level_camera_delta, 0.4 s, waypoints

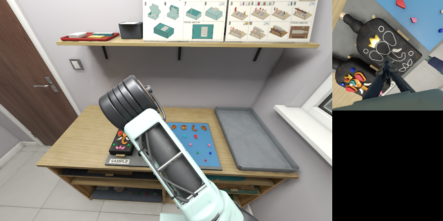R -119 631 497, -1 100 -1, 78 0 -63, 0. Base. Camera 734, 0 64 77, 100 0 0

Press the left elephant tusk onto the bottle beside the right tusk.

R500510500
